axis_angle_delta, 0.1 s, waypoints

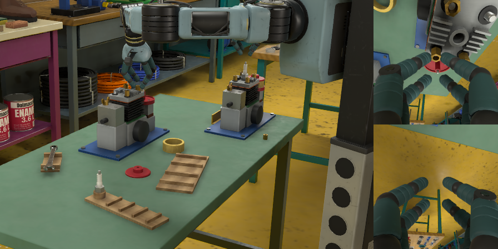R 548 -247 220, 16 -25 -96, 84 54 0, 19, tips 19 -18 131, 19 17 131, -19 17 131, -19 -17 131. L 524 279 187, 16 -25 -96, 84 54 0, 11, tips 19 14 131, 19 -14 131, -19 -14 131, -19 13 131. Base. Camera -837 1414 648, 67 -67 -32, -69 -72 3

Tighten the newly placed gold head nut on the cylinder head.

right position: 0.0 0.0 0.0; rotation: 0.26 0.22 0.94 0.4; gripper: 1.8; thumb: 0.0 0.0 0.0; index: 0.0 -0.1 0.0; middle: 0.0 0.0 0.0; ring: 0.0 0.1 0.0
left position: 0.0 0.0 0.0; rotation: -0.01 0.03 -1.00 2.0; gripper: 0.0; thumb: 0.0 -0.4 -0.2; index: 0.0 0.7 -0.4; middle: 0.0 0.7 -0.3; ring: 0.0 -0.7 -0.3
base: 0.0 0.0 0.0
